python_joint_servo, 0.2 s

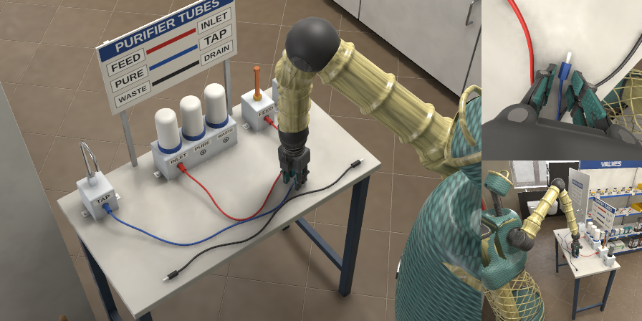R joints 130 -4 -18 124 54 -15 46, 565 -362 22, -3 -7 -100, -95 32 0, 29. Torso joints 667. Camera 187 924 1707, 25 -59 -77, -93 -36 -3
arm.servo_j([2.272, -0.071, -0.323, 2.165, 0.949, -0.265, 0.801])
arm.gripper.move(0.029)
torso.move(0.667)

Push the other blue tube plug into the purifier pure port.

arm.servo_j([2.272, -0.069, -0.322, 2.165, 0.949, -0.263, 0.800])
arm.gripper.move(0.000)
